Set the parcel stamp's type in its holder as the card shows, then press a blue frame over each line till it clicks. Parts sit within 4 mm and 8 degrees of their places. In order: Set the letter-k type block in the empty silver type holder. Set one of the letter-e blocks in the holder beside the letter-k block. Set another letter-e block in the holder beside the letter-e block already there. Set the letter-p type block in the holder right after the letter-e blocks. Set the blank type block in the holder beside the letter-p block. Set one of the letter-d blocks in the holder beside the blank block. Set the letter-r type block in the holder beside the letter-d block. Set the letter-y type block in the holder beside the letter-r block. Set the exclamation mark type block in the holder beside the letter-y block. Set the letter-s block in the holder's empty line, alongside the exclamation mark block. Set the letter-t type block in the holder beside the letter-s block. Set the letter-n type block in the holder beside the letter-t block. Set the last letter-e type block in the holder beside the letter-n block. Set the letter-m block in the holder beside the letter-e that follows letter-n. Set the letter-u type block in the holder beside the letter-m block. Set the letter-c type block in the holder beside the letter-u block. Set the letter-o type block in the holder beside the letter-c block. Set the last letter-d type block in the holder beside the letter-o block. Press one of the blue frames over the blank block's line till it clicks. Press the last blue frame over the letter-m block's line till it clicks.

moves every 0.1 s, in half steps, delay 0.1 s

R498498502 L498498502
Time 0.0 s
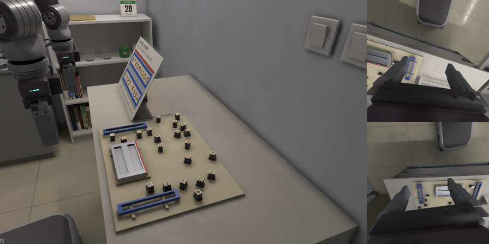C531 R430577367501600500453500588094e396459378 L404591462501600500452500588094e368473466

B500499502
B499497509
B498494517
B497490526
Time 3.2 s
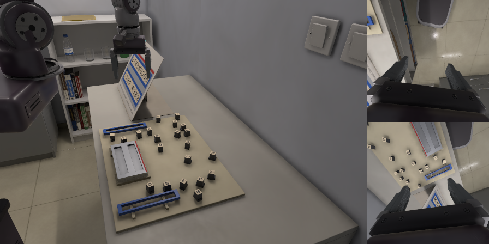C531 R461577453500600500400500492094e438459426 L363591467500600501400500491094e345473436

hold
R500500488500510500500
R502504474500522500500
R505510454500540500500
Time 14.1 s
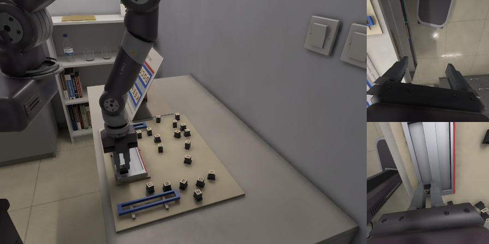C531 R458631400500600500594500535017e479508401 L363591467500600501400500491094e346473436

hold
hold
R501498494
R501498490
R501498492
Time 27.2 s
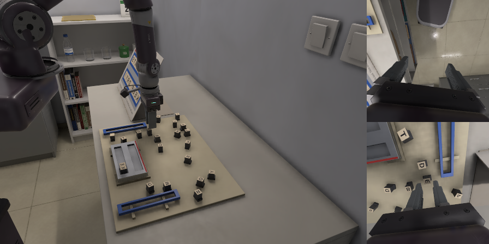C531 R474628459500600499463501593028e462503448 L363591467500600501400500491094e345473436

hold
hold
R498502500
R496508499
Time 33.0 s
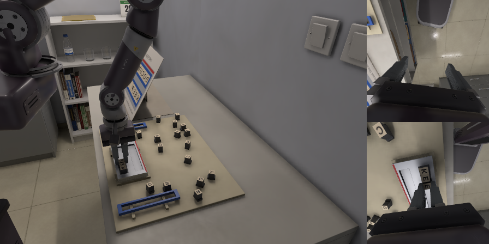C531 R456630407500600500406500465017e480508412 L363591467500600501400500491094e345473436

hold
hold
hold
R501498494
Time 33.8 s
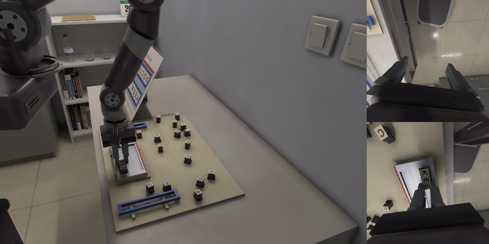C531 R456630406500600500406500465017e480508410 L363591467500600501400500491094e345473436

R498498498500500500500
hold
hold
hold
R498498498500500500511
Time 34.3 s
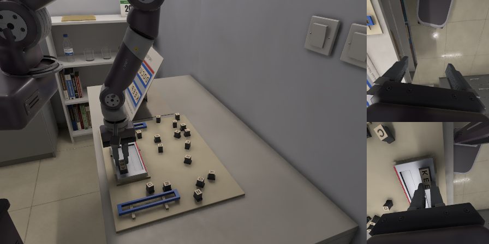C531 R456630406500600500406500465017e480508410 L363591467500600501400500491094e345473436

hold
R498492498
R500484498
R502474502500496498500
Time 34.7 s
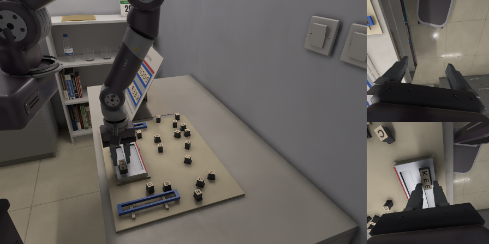C531 R456630406500600500406500465028e480508409 L363591467500600501400500491094e345473436

R503472510500488498500
R510480532498468500500
R520492555498448500500
R534498586500428500500
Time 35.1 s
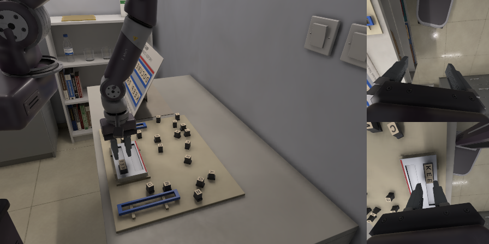C531 R457625409501600500411500454028e478502414 L363590467500600501400500491094e345473436

R541500607502414502500
R543498618502418502500
R545498620502430500500
R547498620502448498500
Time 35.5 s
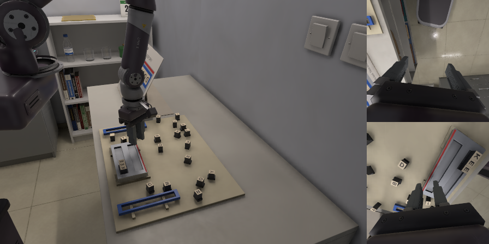C531 R466625431500600499452499412028e470498434 L363591467500600501400500491094e345473436

R549498622502462500500
R549498620500474500500
R549498620500480498500
R542500611502486498500
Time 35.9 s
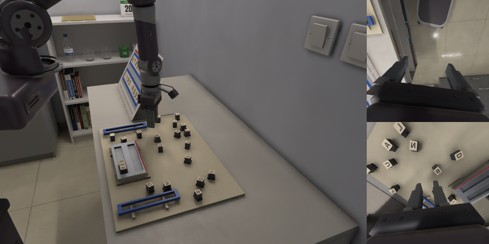C531 R477625459500600499482499402028e464500447 L363591467500600501400500491094e345473436

R535502594502490500500
R526506569502492500500
R516512541
R508512517
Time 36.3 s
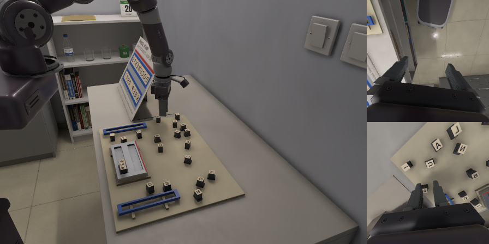C531 R485626480500600499491499400028e462508455 L363591467500600501400500491094e345473436

R502508502
R500502498502500498500
hold
R498498498
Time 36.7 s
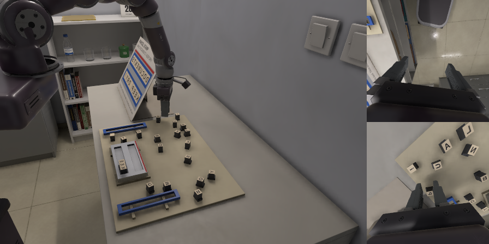C531 R486628482500600500491500400028e462511456 L363591467500600501400500491094e345473436

hold
hold
R496502497
R494506497
R488514498500498500500
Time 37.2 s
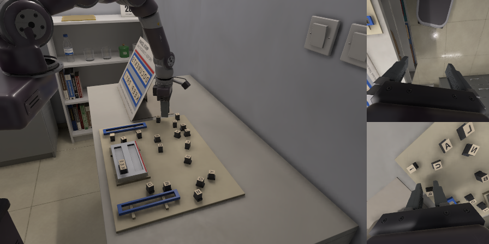C531 R486629482500600500491500400028e462511456 L363591467500600501400500491094e345473436

R482520499
R480520499
R480514499
R482508499
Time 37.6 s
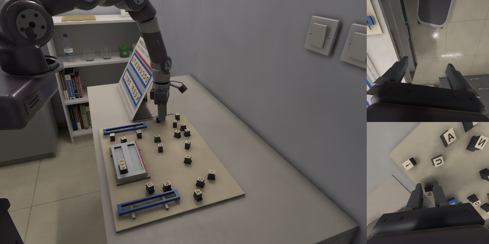C531 R482633482500600500492500400028e461514457 L363591467500600501400500491094e345473436

R488502498502500500484
hold
R498498498
hold
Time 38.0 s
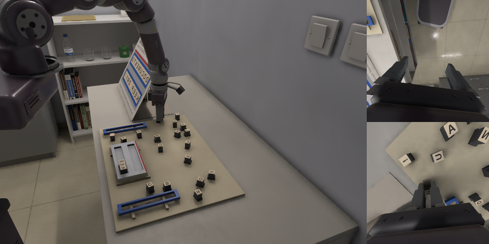C531 R480634482500600500492500400017e460515458 L363591467500600501400500491094e345473436

R498496500
R502488498
R510476497
R519458495
R520446487
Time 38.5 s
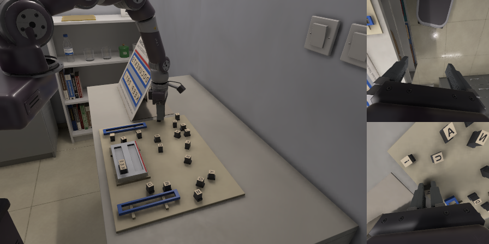C531 R481632482500600500492500400017e461513457 L363591467500600501400500491094e345473436

R504452470498502500500
R485466451498504500500
R469480425500508500500
R456492403500510500500
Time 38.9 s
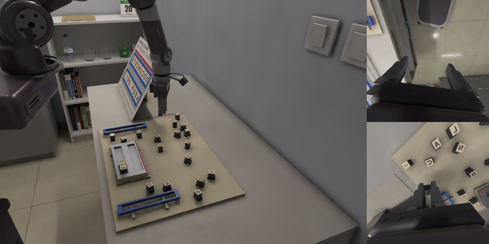C531 R483622476501600500491500400017e461503453 L363591467500600501400500491094e345473436

R449496390500512500500
R448498387498516502500
R451498392498522502500
R456498403500528500500e521492465 Le500500498
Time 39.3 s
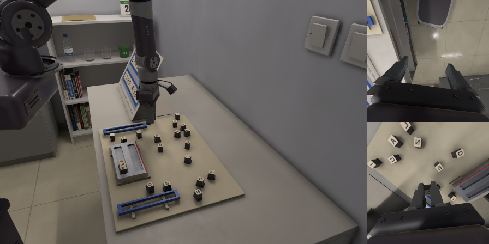C531 R473622454501600501481501402017e463496445 L363591467500600501400500491094e345473436

R463498422500540500500
R472500439498558500500
R480500457498578502500
R486498472500590500500
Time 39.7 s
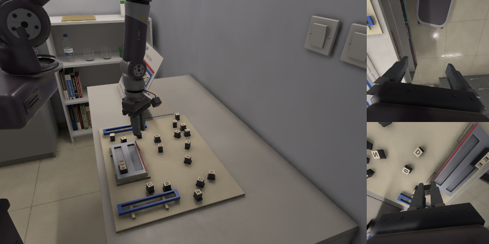C531 R464622435501600500444501417017e467495437 L363591467500600501400500491094e345473436

R487498476498596500500
R489498476498602500500
R489498476500602500500
R487498476500602500500
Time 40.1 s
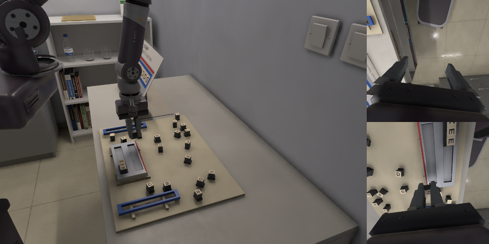C531 R462622431500600500405500469017e468495435 L363591467500600501400500491094e345473436

R487498476500606500500
R489498476500606500500
R489498476500604500500
R488498474500606500500
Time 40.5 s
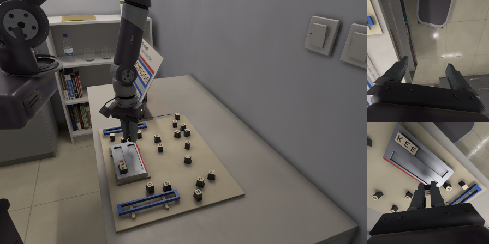C531 R460622426500600500411500546017e469496431 L363591467500600501400500491094e345473436

R487498476500606500500
R489498476500606500500
R489498476500606500500
R487498476500608500500
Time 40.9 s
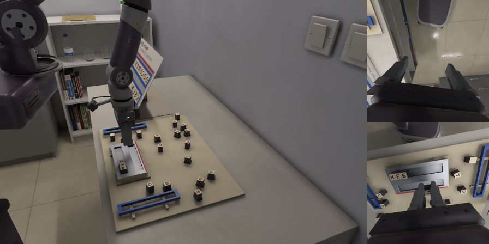C531 R458622420500600500483500598017e472497426 L363591467500600501400500491094e345473436

R487498476500608500500
R487498476500606500500e515508482 Le500500498
R489498478498604500500
R491500480498594500500
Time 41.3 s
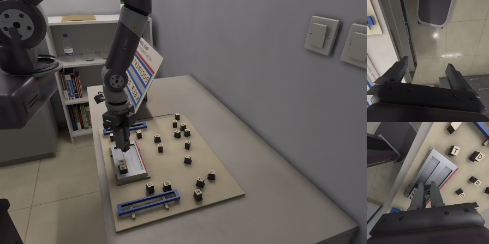C531 R456622415500600500553500585017e474498422 L363591467500600501400500491094e345473436

R490502482500578500500
R492506487500556498500
R495514491500532498500
R497520495500514500500
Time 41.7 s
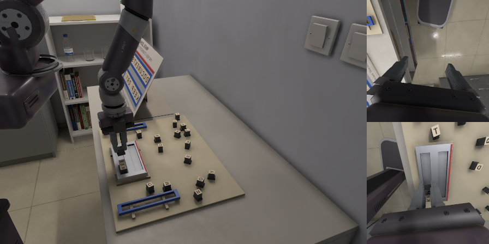C531 R454623412500600500591500541017e475500419 L363591467500600501400500491094e345473436

R498518500
R498512500
hold
R498500498
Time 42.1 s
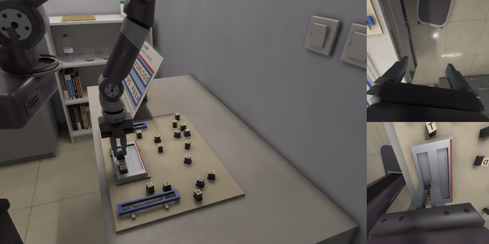C531 R454627411500600500594500535017e476504419 L363591467500600501400500491094e345473436

hold
hold
R498498500500502500500
R498502500
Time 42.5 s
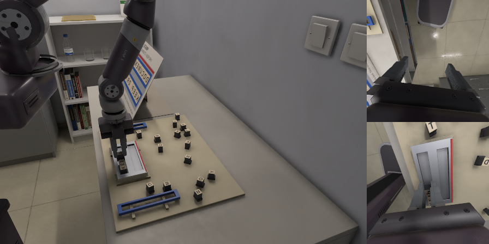C531 R454627411500600500594500535017e477505419 L363591467500600501400500491094e345473436

R500504498
R500506498
R498506498
R498508498
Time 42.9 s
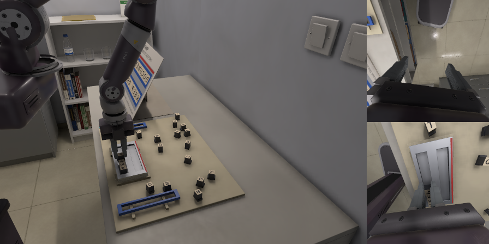C531 R454628411500600500594500535017e477506419 L363591467500600501400500491094e345473436

R498508498
R498508500
R498508500
R498508500
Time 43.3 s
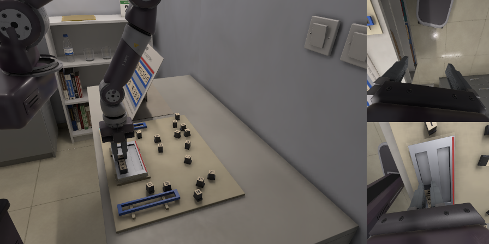C531 R454630411500600500594500535017e477508419 L363591467500600501400500491094e345473436

R498508498
R498498498
hold
hold
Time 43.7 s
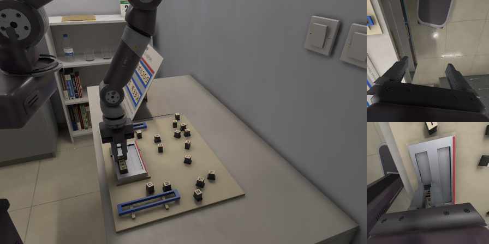C531 R454631411500600500594500535017e477509419 L363591467500600501400500491094e345473436

R498498500
hold
hold
R501498494
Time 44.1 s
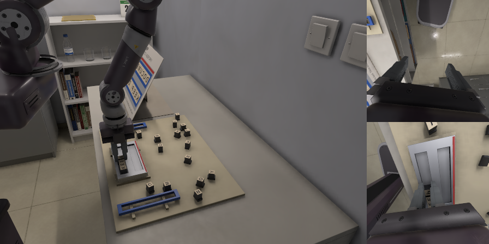C531 R454631411500600500594500535017e477509419 L363591467500600501400500491094e345473436

R501498490
hold
hold
R498498498
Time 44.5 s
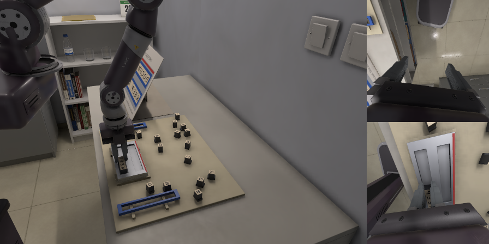C531 R455631410500600500594500535017e478509417 L363591467500600501400500491094e345473436

hold
hold
R498498500500500500511
hold
hold
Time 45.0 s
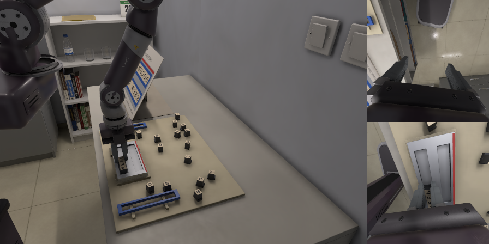C531 R455631410500600500594500535029e478509417 L363591467500600501400500491094e345473436

hold
hold
R498492498
R498482498
R498474502500498500500
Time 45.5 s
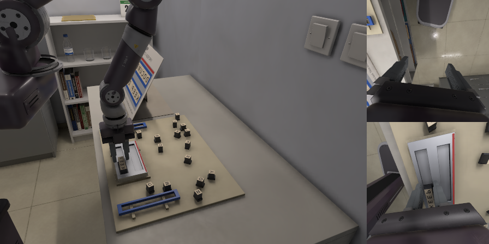C531 R454630410500600500594500535028e478508417 L363591467500600501400500491094e345473436

R495470507500492500500
R489478523500474500500
R480490542500452500500
R470498564500426500500
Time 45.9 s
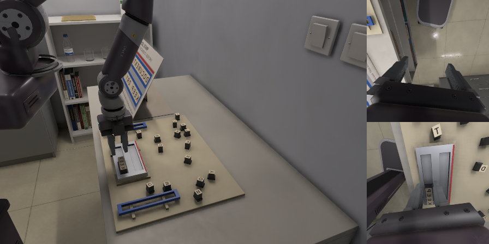C531 R452625415500600500585500553028e473502426 L363590467500600501400500491094e345473436

R460498583502406500500
R454498594502394500500
R454500596502392500500
R457500585502404502500
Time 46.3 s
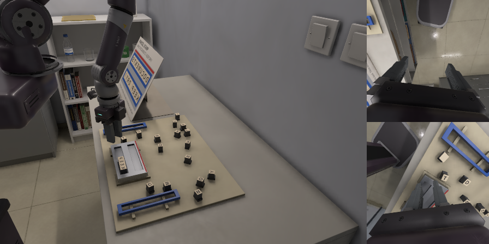C531 R443625436501600499525500597028e454501450 L363591467500600501400500491094e345473436

R466502570502420502500
R477508545502446502500
R488514527502468502500
R494514511502484500500
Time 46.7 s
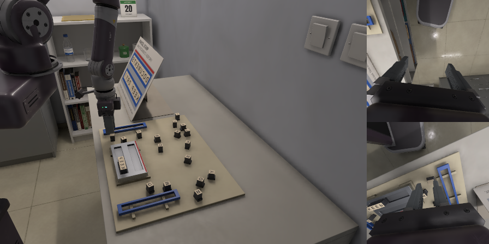C531 R438626446500600500483500599028e444500458 L363591467500600501400500491094e345473436

R498510502
hold
hold
hold
R494498497500502500500
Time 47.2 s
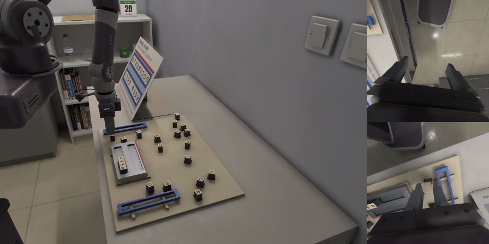C531 R438628448500600500478500598028e443503459 L363591467500600501400500491094e345473436

R492500497
R490502497500502500500
R490508497
R494514497500502500500
